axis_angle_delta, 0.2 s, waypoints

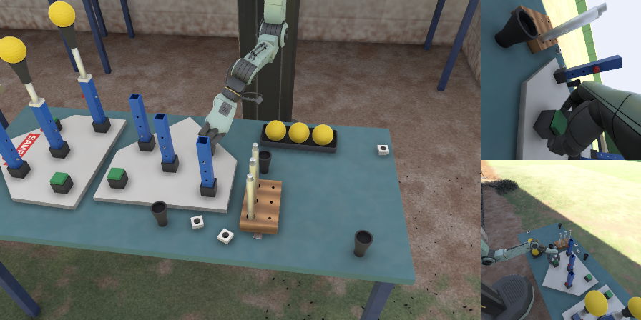R 507 -300 72, -12 -54 -83, 97 -26 3, 34, tips 19 19 149, 20 92 150, 8 52 89, -13 48 79. Base. Camera 1535 -266 991, -71 5 -71, 10 99 -3

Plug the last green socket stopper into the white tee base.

position: 0.1 0.0 0.4; rotation: 0.55 0.45 0.70 0.7; gripper: 3.4; thumb: 0.0 0.0 0.0; index: 0.0 0.0 0.0; middle: 0.0 0.0 0.0; ring: 0.0 0.0 0.0
base: 0.0 0.0 0.0
